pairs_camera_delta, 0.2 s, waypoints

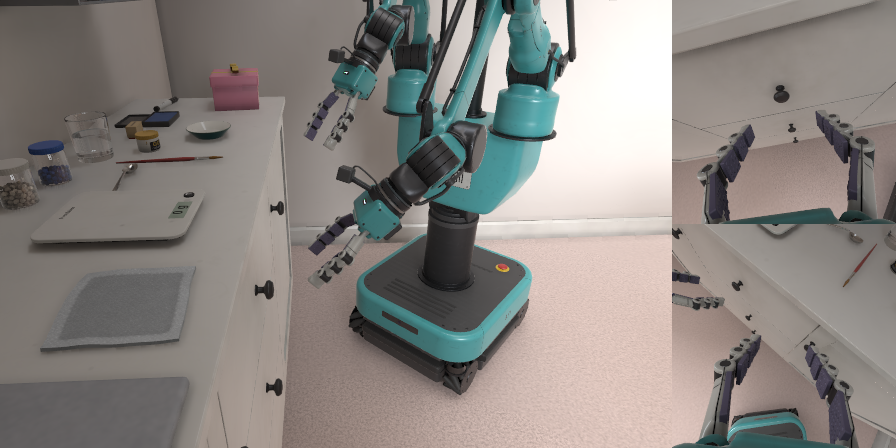R -31 -185 945, -51 86 7, -55 -39 74, 69. L -33 66 767, -71 63 30, -5 -47 88, 90. Camera 561, -1 -88 -47

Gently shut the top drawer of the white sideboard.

R: position x=+0 y=+0 z=+0 | L: position x=+4 y=-2 z=-1 rotation rx=+0.1 ry=+0.2 rz=+0.0
